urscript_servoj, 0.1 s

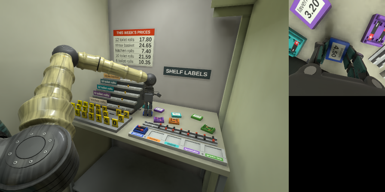R joints 114 -9 -73 104 69 -73 23, 600 -633 860, 0 0 -100, -93 36 0, 51. Torso joints 467. Camera -212 -368 1249, 92 -26 -30, -26 -96 4
servoj([1.9963, -0.1651, -1.2763, 1.8141, 1.2000, -1.2735, 0.4093])
rq_move(139)
set_torso([0.467])

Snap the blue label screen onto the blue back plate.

servoj([2.0066, -0.1714, -1.2934, 1.8106, 1.1858, -1.2937, 0.4063])
rq_move(161)
